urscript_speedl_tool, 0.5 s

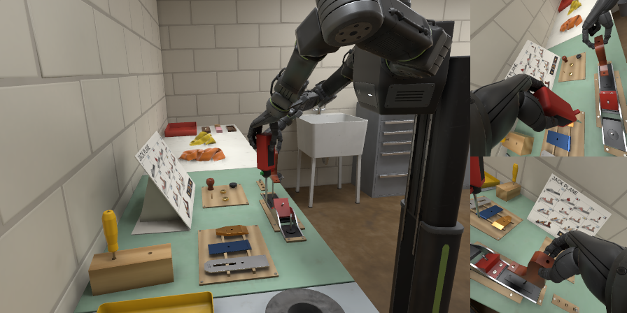R 132 299 1133, 3 97 -22, -100 1 -9, 19, tips 12 23 104, 20 55 105, 5 55 105, -9 35 47, -18 35 43. L 84 219 894, 2 100 2, 73 0 -68, 35, tips 5 -15 104, 19 -61 105, 5 -64 105, -11 -63 103, -24 -58 92. Base. Camera 1357, -1 27 96, 100 3 0

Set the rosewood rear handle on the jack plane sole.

speedl(in_tool([-0.023, 0.001, 0.101, 0.00, 0.00, 0.00]), a=5) # right
rq_move(240) # right
set_thumb([0.000, 0.000, 0.000]) # right
set_index([0.000, 0.000, 0.000]) # right
set_middle([0.000, 0.000, 0.000]) # right
set_ring([0.000, 0.000, 0.000]) # right
set_little([0.000, 0.000, 0.000]) # right
speedl(in_tool([0.000, 0.000, 0.000, 0.00, 0.00, 0.00]), a=5) # left
rq_move(193) # left
set_thumb([0.000, 0.000, 0.000]) # left
set_index([0.000, 0.000, 0.000]) # left
set_middle([0.000, 0.000, 0.000]) # left
set_ring([0.000, 0.000, 0.000]) # left
set_little([0.000, 0.000, 0.000]) # left
set_base([0.000, 0.000, 0.000])
